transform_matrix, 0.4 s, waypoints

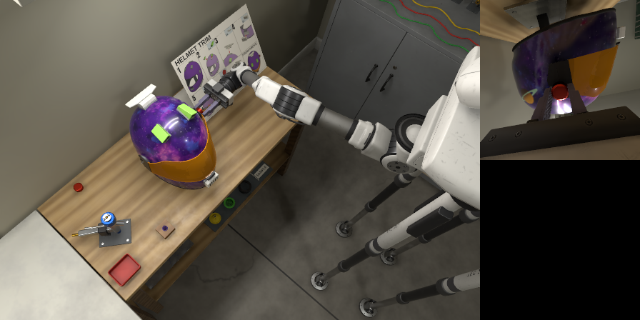R 898 88 932, 17 98 -6, -99 17 0, 30. Base. Camera 438 711 2083, 18 -41 -89, -86 -51 5
matrix: -0.012 -0.985 0.172 0.898 -0.062 0.172 0.983 0.088 -0.998 0.001 -0.063 0.932; gripper: 0.030
base: 0.000 0.000 0.000

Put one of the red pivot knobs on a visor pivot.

matrix: -0.294 -0.939 0.177 0.899 -0.003 0.186 0.982 0.092 -0.956 0.288 -0.057 0.933; gripper: 0.000
